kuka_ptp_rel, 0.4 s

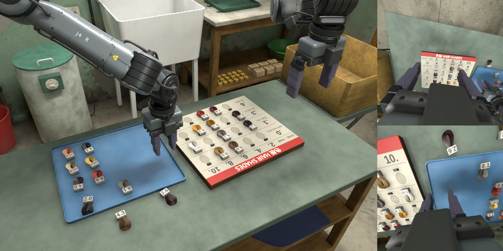R joints 10 53 -63 107 -51 -48 111, 226 -255 877, 0 0 -100, 5 -100 0, 38. L joints 4 0 -30 111 5 -115 25, 388 62 1082, 0 0 -100, 0 -100 0, 94. Torso joints 658. Base. Camera 821 -481 1461, -70 35 -62, 45 89 1

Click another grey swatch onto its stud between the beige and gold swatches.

R: PTP_REL {A1 0.62, A2 6.29, A3 2.89, A4 -6.33, A5 3.09, A6 10.77, A7 -7.88}
